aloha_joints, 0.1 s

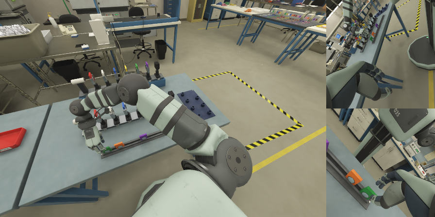R joints 113 -11 26 62 -31 -78 -106, 448 41 88, -1 0 -100, -94 34 1, 26, tips 13 20 104, 20 59 105, 6 59 105, -8 34 55. L joints 157 26 -90 115 -65 -47 -100, 197 483 158, -8 9 -99, -61 79 12, 30, tips 13 -18 104, 17 -60 105, 3 -60 105, -11 -61 103. Torso joints 714. Base. Head -41 50. Camera 112 -47 602, 48 -42 -77, -66 -75 0
[2.740, 0.457, -1.566, 2.015, -1.133, -0.823, -1.751, 0.37, 0.013, -0.018, 0.104, 0.017, -0.060, 0.105, 0.003, -0.060, 0.105, -0.011, -0.061, 0.103, 1.975, -0.184, 0.447, 1.086, -0.543, -1.365, -1.852, 0.33, 0.013, 0.020, 0.104, 0.020, 0.059, 0.105, 0.006, 0.059, 0.105, -0.008, 0.034, 0.055, 0.714, 0.000, 0.000, 0.000, -0.715, 0.880]

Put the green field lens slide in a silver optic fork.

[2.740, 0.454, -1.567, 2.018, -1.133, -0.822, -1.752, 0.37, 0.012, -0.018, 0.104, 0.017, -0.060, 0.105, 0.003, -0.061, 0.106, -0.011, -0.061, 0.102, 1.963, -0.200, 0.445, 1.064, -0.545, -1.380, -1.863, 0.33, 0.013, 0.020, 0.104, 0.020, 0.058, 0.105, 0.006, 0.059, 0.105, -0.008, 0.034, 0.055, 0.714, 0.000, 0.000, 0.000, -0.715, 0.880]
